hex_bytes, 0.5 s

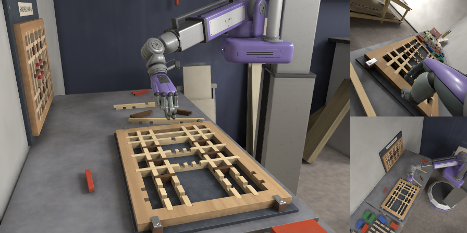R -21 337 951, -1 100 -3, 40 -3 -92, 22, tips 15 29 122, 24 66 122, 6 66 122, -8 31 75, -18 31 67. Base. Camera 1202, 0 34 94, 100 0 0

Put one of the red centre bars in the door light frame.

8A921A7DC814810707C2880080080080080080080080080080180A8247FA809812800800800
